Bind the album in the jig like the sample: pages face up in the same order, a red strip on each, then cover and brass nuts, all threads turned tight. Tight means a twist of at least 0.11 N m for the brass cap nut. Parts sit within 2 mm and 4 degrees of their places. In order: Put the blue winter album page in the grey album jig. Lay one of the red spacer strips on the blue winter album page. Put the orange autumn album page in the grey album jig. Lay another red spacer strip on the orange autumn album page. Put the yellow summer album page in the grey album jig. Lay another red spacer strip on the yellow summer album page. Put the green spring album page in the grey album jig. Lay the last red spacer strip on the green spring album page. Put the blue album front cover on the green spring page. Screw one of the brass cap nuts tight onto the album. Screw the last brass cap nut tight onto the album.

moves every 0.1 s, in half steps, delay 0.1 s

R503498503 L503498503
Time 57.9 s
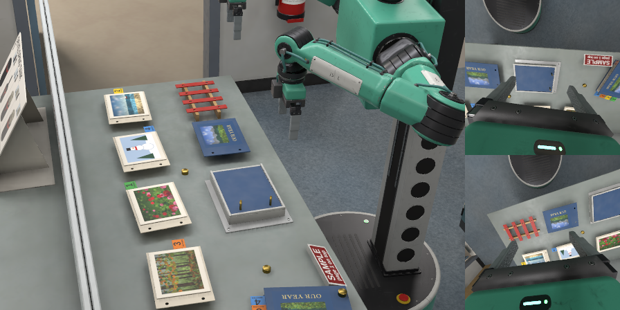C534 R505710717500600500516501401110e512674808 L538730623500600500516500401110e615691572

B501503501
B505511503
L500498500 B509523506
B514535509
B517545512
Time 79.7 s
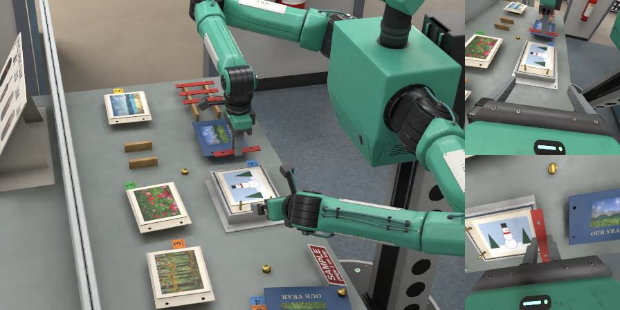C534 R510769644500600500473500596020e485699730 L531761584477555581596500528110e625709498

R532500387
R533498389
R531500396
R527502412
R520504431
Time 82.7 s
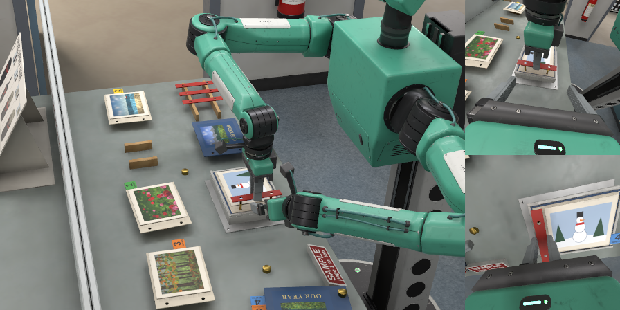C534 R520774606500600500473500596020e488703692 L531761584477554581596500528110e625709498

hold
hold
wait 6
R501500502
R501504502
R501508502
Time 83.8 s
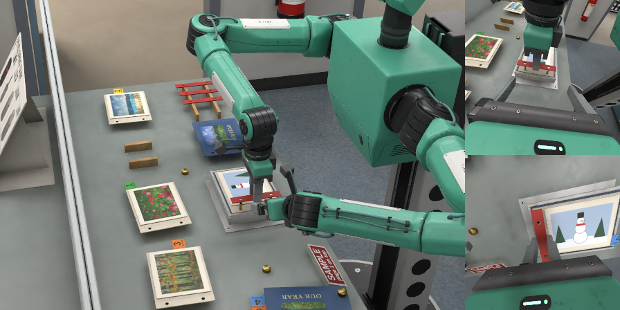C534 R520774606500600500473500596020e488703692 L531761584477554581596500528110e625709498

R503512501
R503518503
R501522504
R501520504
R501514502
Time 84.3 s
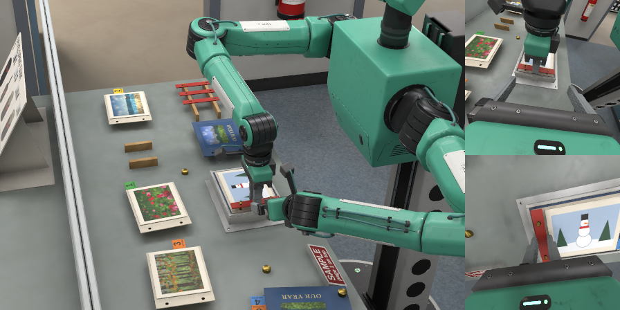C534 R520779606500600500473500596020e487705692 L531761584477554581596500528110e625709498

R503508501
hold
hold
hold
R501498502500500500510
R501498502500500500509
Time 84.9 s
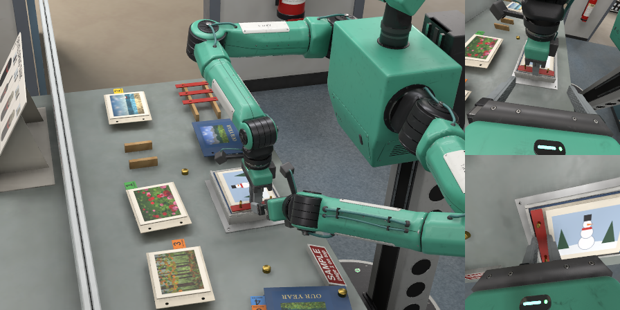C534 R520781605500600500473500596023e487707691 L531761584477554581596500528110e625709498

hold
hold
R501494504
R501488504
R499480503
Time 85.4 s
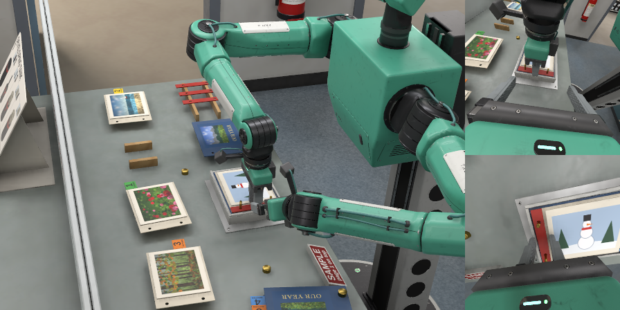C534 R520780606500600500473500596029e487706692 L531761584477554581596500528110e625709498

R497470499500496500500
R489466493500488500521
R478466485500476500500
R458472472498460501500
R442482461498444501500
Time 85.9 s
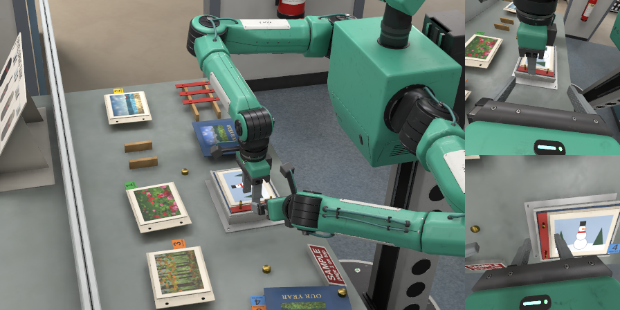C534 R515772602500600500457500590050e488703691 L531761584477554581596500528110e625709498

R426492452499430503500
R417498444499422503500
R414500441499418503500
R412502442498416501500
R414500443498416501500
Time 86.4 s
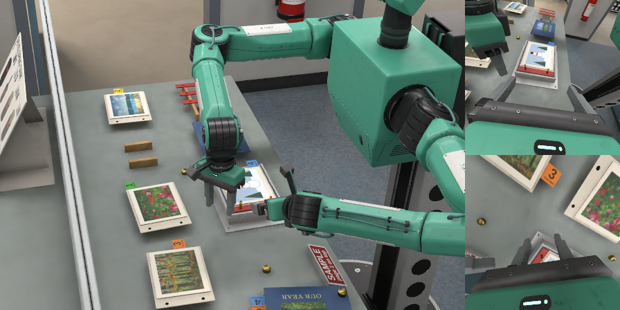C534 R493772587501600500409500541050e491708681 L531761584477554581596500528110e625709498

R417502444499418503500
R426504452497428503500
R439506460497442503500
R457506473499458503500
R475508483499474503500
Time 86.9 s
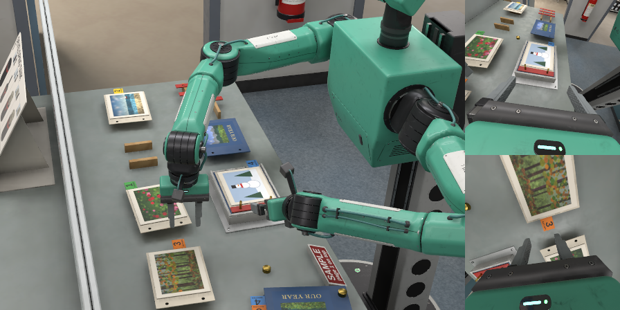C534 R476773576501600500401501486050e497711669 L531761584477554581596500528110e625709498

R487506494499486503500
R496504499
R501502502
hold
hold
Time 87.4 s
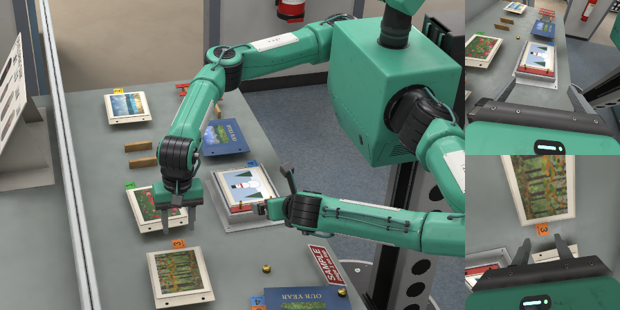C534 R474775574500600500403500477050e499713664 L531761584477554581596500528110e625709498

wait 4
R501506502
R502514499
R501524497
R501530496
R501532497
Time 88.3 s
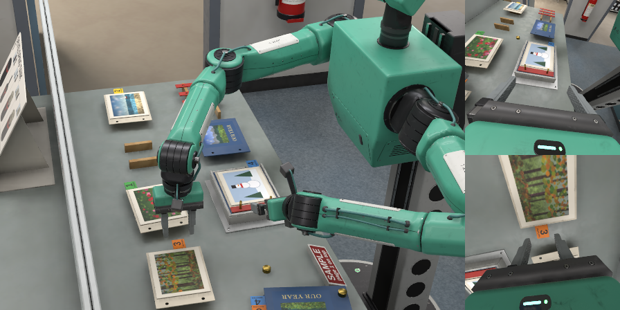C534 R473778573500600500403500477050e500715664 L531761584477554581596500528110e625709498

R504524499
R503516503
R503510503
R501504504
hold
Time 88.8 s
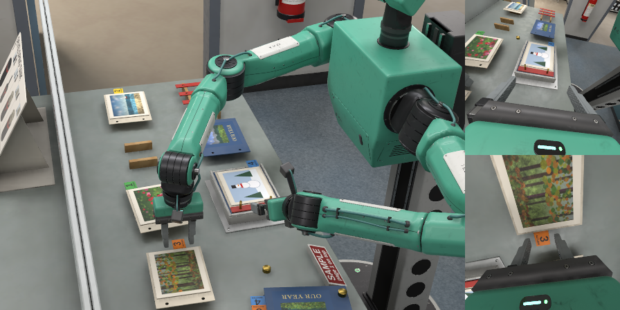C534 R474784573500600500403500478050e501718662 L531761584477554581596500528110e625709498

R501498504500502500460
R501496504500502500460
R501496504500500500460
R501496502500500500490
R503498501498500501490
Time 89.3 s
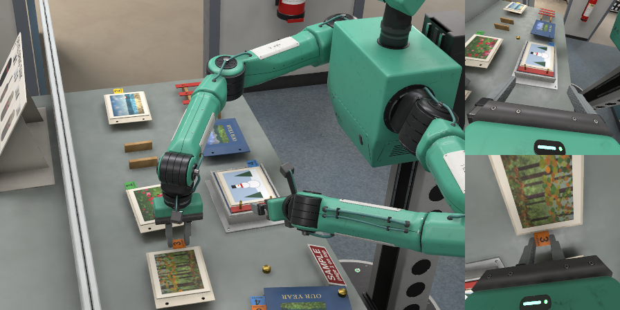C534 R473785573500600500402500478029e501718662 L531761584477554581596500528110e625709498

R503498503498500501490
hold
hold
hold
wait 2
R501490502
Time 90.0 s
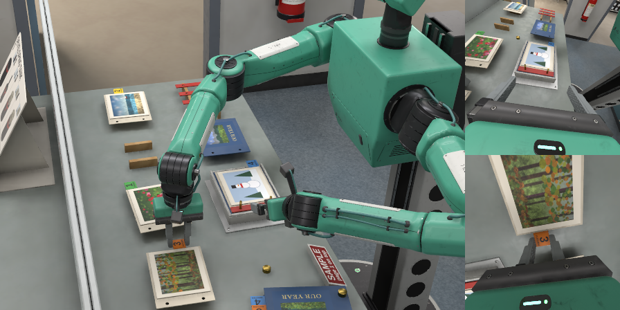C534 R473785573500600500402500478029e501718662 L531761584477554581596500528110e625709498

R501484504
R505474507
R509466514
R514458529
R523456547499498498500
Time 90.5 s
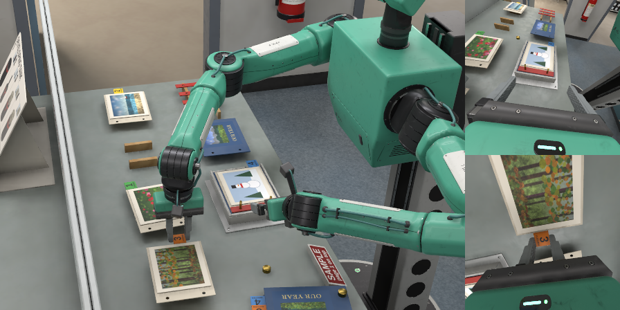C534 R474779574499600500402499478029e498714667 L531761584477554581596500528110e625709498

R533462569
R541472587
R548480602502498499500e462478596
R553488609e468476602
R554494611501498497500e474482600
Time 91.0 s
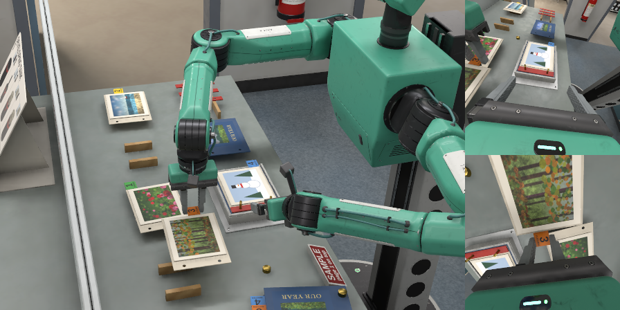C534 R484771595499600500403499476029e487707691 L531761584477554581596500528110e625709498

R554498611e479494598
R554498611499498498500
R554500611
R554500611502498499500
R554500611
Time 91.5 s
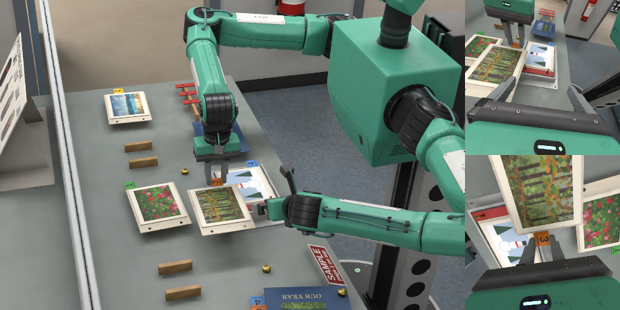C534 R497771623499600499403499475029e484705718 L531761584477554581596500528110e625709498

R552500607501498497500
R550500601
R543502587500498500500
R533506569500498500500
R522508545
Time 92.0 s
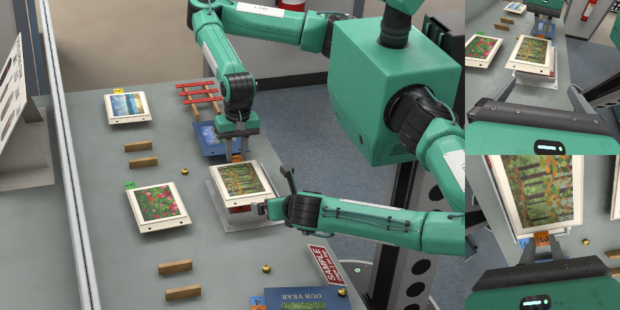C534 R509771648499600499404499473029e486705739 L531761585477554581596500528110e625709498

R514506527
R507504513
hold
R501502502
R501500502
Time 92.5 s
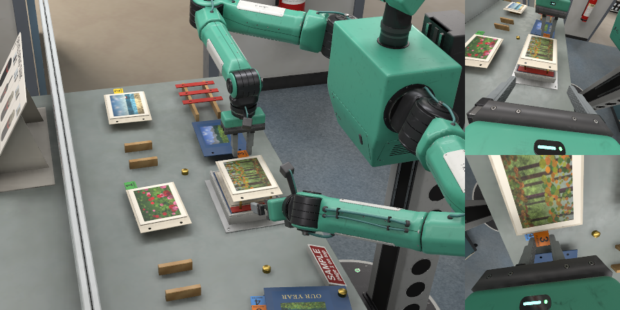C534 R511773652500600500404500473029e487706742 L531761584477554581596500528110e625709498

hold
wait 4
R501500504
hold
R501500504
R501500504500502500500
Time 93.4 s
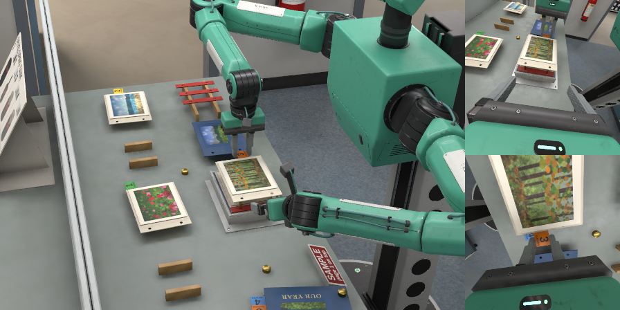C534 R511774653500600500404500473029e487706742 L531761584477554581596500528110e625709498

R501500504
hold
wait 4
R501500502
hold
R501502504
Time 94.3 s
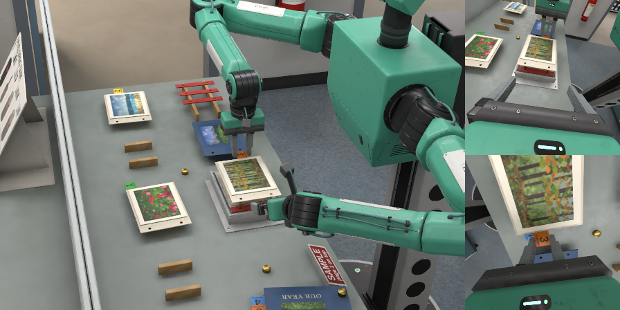C534 R511774653500600500403500474029e487707742 L531761584477554581596500528110e625709498

R501506504
R501510502
R501512502e499502498
R501516502
R501520502
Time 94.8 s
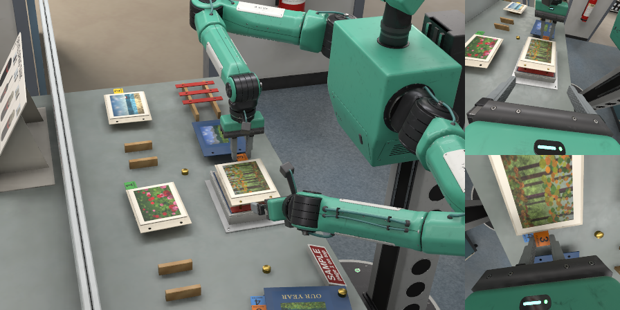C534 R511777653500600500403500474029e487707742 L531761584477554581596500528110e625709498

R503520501
R503514501
R501506502
hold
hold
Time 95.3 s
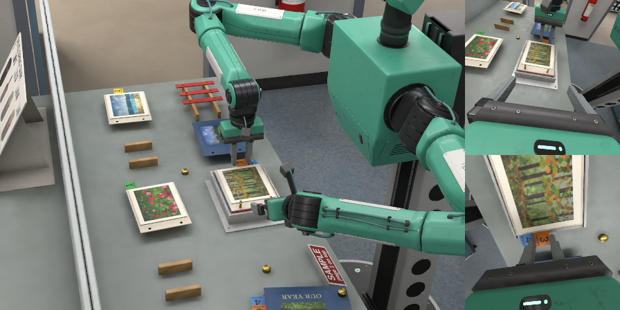C534 R511781653500600500403500474029e486710742 L531761584477554581596500528110e625709498

hold
R503498503500500500510
R503500503500500500509
hold
R501498502
R501494502
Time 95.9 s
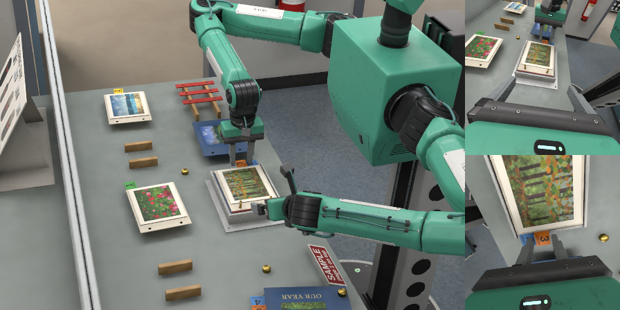C534 R511781653500600500403500474038e486710741 L531761584477554581596500528110e625709498

R501488502
R501480504
R499472509498502501500
R495466521500510500500
R490466539500518500500
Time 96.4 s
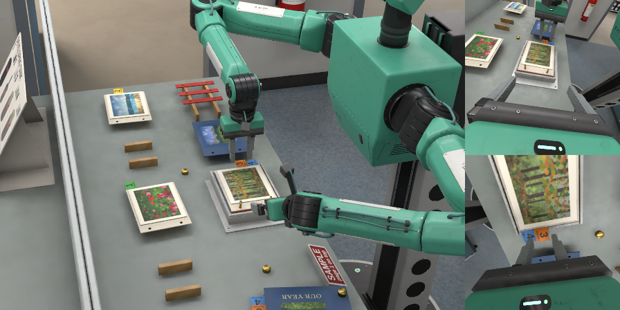C534 R510775655500600500403500477038e487707744 L531761584477554581596500528110e625709498

R484472563500530500500
R475482587500542500500
R469492604500550500500e552496618
R466498616500556500500e566500623
R464500621500560500500e579506623
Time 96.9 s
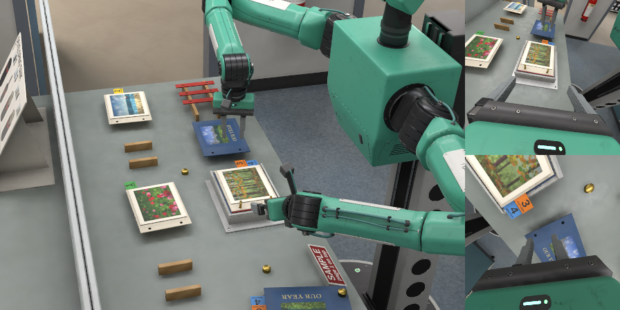C534 R504771675500600500401500510038e495705764 L531761585477554581596500528110e625709498

R465500623500560500500
R463502623500560500500
R463502623502560499500
R462502621502560499500
R461502619500560500500
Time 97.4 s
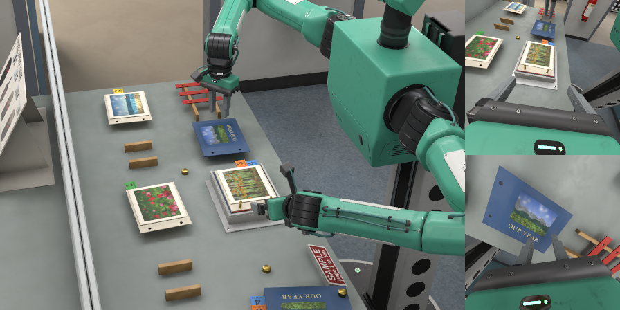C534 R493772711500600500425500566038e525710799 L531761585477554581596500528110e625710498

R463502619500558500500
R464502616502558499500
R469504604502552499500
R472506584500542500500
R481508560501530502500
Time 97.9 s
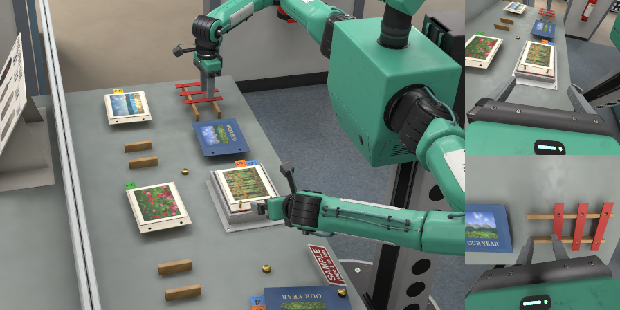C534 R484773740500600499464501593038e545714811 L531761585477555581596500528110e625710498

R490508537503518501500
R496506518502508499500
R498504507500504500500
R501504502
hold
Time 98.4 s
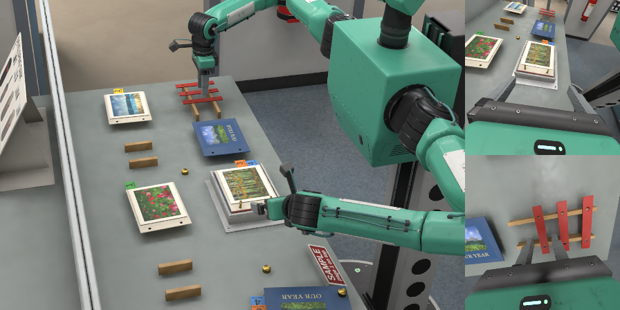C534 R482775745500600499474501596038e548714812 L531761585477555581596500528110e625710498

hold
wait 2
R501498497
R502498495
hold
R502498499
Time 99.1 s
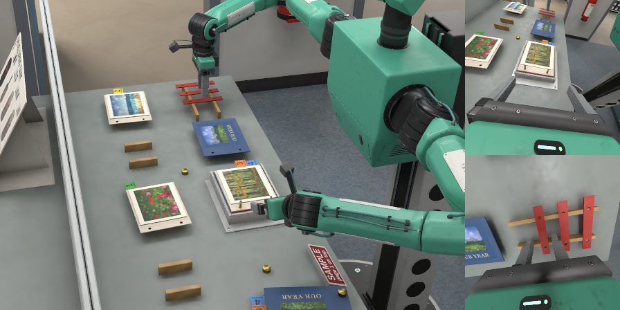C534 R482775744500600499473501596038e548714812 L531761585477555581596500528110e625710498

hold
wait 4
R500508500
R500520500
R499530498
R497532499
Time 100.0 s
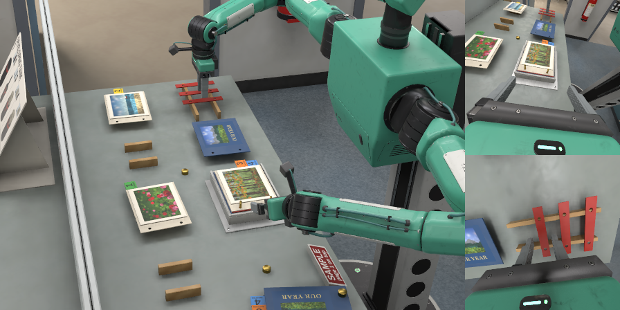C534 R482778745500600499473500596038e547715811 L531761585477555581596500528110e625710498

R500526500
R501516502
R503506501
hold
hold
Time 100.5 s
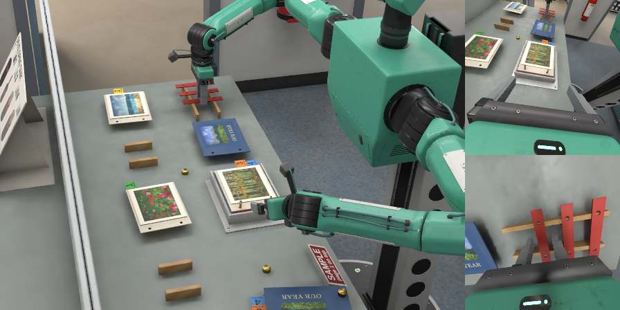C534 R482784745500600499473500596038e546715811 L531761585477555581596500528110e625710498

R502498499500500500462
hold
hold
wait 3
R502492499
R502486499
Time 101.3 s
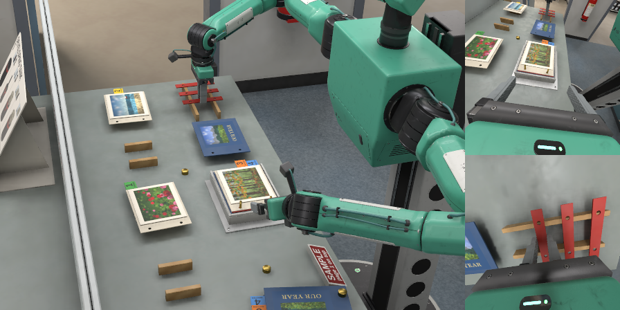C534 R482783744500600500473500596020e546715811 L531761585477555581596500528110e625710498

R503476497
R506468487
R511462471e482490491
R516462450e468486486
R523468426e452486477 Le498502501
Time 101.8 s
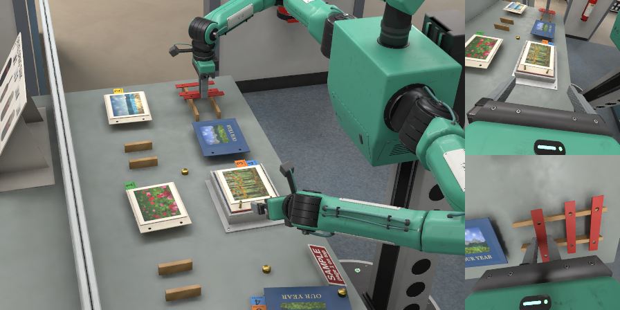C534 R483775738500600500473500596020e543713810 L531761585477555581596500528110e625709498

R529478407e435486466
R531486394e420484454
R534492386499500498500
R536496384
R536498386
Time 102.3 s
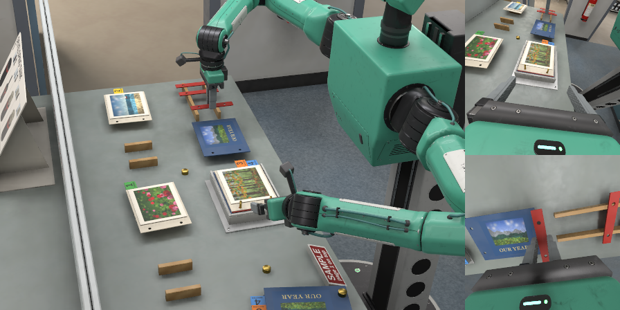C534 R490772713500600500473500596020e528710801 L531761585477555581596500528110e625710498

R534498386500500500500e406484414
R534498386e408484405
R534496384e412484395
R534498384500500500500
R534500386
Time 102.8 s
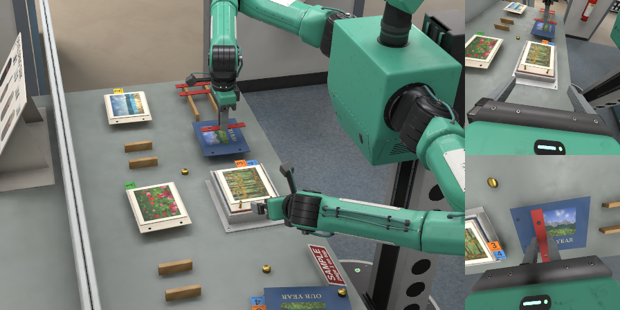C534 R499772682500600500473500596020e503706778 L531761585477555581596500528110e625709498

R532498387
R532498387e448494374
R532498387e457494371
R532498387e467496370
R534500386e477500368
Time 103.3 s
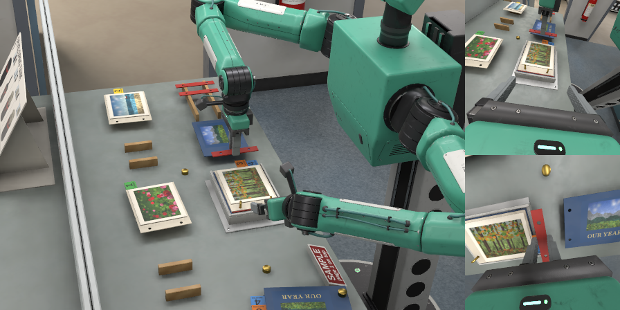C534 R508772647500600500473500596020e486704737 L531761584477554581596500528110e625710498

R534498384
R532496385
R531498389
R529500396
R525502413
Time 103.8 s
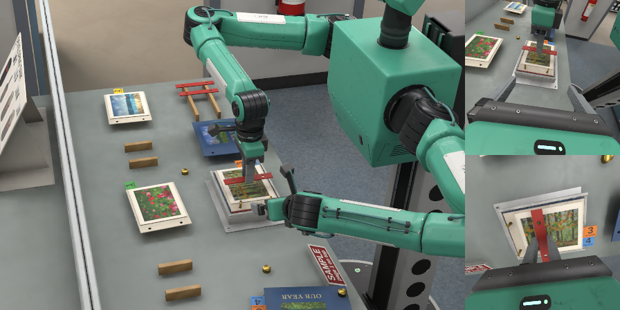C534 R516772620500600500473500596020e484705710 L531761584477554581596500528110e625710498

R520504431
R514506455
R508504474
R503504490
hold
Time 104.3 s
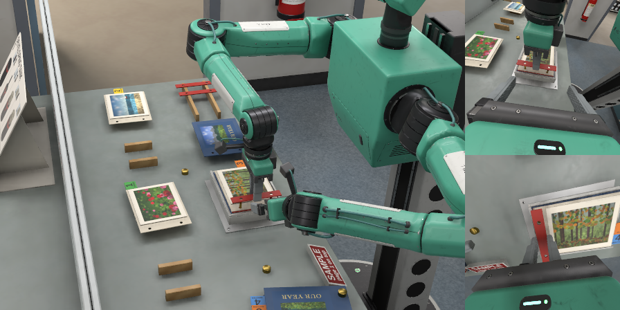C534 R520773605500600500473500596020e487707693 L531761584477554581596500528110e625710498

hold
hold
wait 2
R502500506
hold
hold
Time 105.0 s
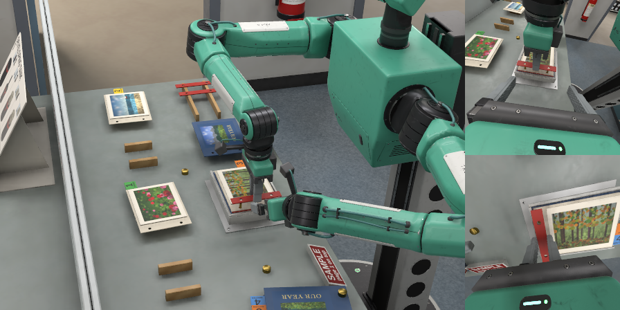C534 R520774605500600499473501596020e487707693 L531761584477554581596500528110e625710498

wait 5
R499498504500502500500
R499500504
R501504502
R501512502
R501518502
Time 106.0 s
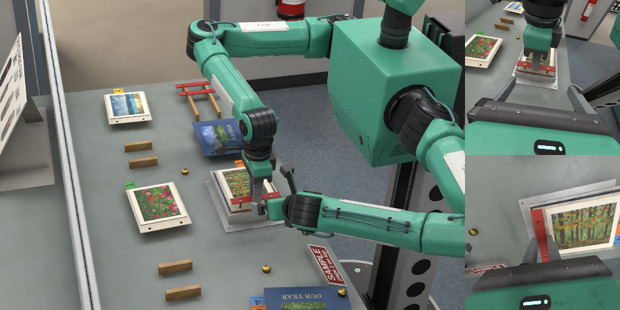C534 R520775605500600500474500597020e487708693 L531761584477554581596500528110e625710498

R501520504
R503516503
R503516503
hold
hold
hold
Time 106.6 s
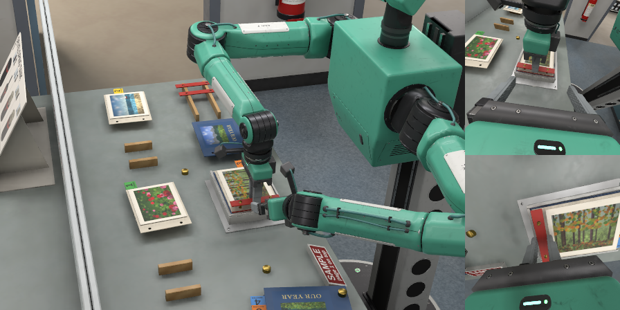C534 R519777605500600499474501597020e487709692 L531761585477554581596500528110e625710498

R501510504
R501506504
R501500504
R501496504
R503494503
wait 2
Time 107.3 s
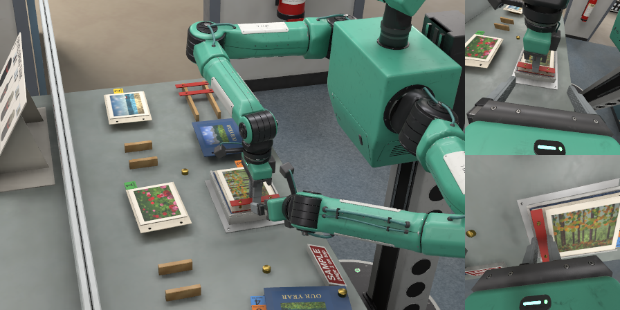C534 R520776606500600500474500597020e487708693 L531761584477554581596500528110e625710498

R501498502
hold
hold
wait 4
R503502503
R503504503500498500500
